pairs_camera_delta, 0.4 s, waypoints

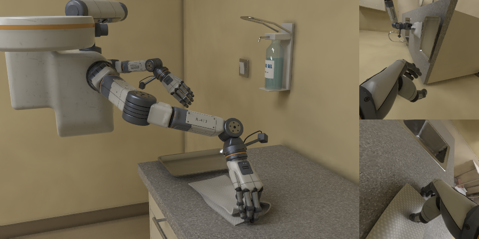R 186 246 1067, -5 95 31, 39 31 -87, 41, tips 14 6 125, 20 36 109, 4 88 125, -12 87 122, -27 88 109. L 25 -72 1682, 67 68 31, -18 -25 95, 41, tips 15 -19 124, 21 -75 125, 4 -75 126, -12 -75 122, -27 -77 109. Camera 532, -1 -97 -26

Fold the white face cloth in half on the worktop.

R: position x=+0 y=-4 z=-2 rotation rx=-0.2 ry=+0.0 rz=+0.0 grip=+8 thumb thumb_x=+0 thumb_y=+1 thumb_z=+0 index index_x=+1 index_y=+28 index_z=+14 middle middle_x=+0 middle_y=-1 middle_z=+0 ring ring_x=+0 ring_y=+0 ring_z=+0 little little_x=+0 little_y=+1 little_z=+0 | L: position x=+0 y=+0 z=+0 grip=-1 thumb thumb_x=+0 thumb_y=+1 thumb_z=+0 index index_x=+0 index_y=-1 index_z=+0 middle middle_x=+0 middle_y=+0 middle_z=+0 little little_x=+0 little_y=+0 little_z=+0
